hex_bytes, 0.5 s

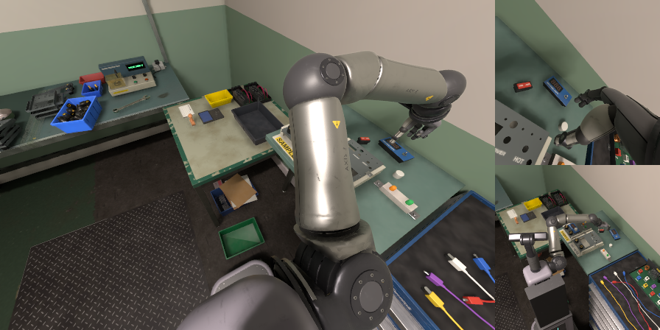R 471 357 359, 0 100 -1, 95 1 31, 65, tips 13 1 105, 20 78 106, 5 79 105, -9 34 55. Base. Head -26 54. Camera 504, 0 81 59, 100 0 0

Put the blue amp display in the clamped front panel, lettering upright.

90ABECAC27E980C7DF2C88017D87FE7FF8077FD7FF80A8008007FD809800800800800800
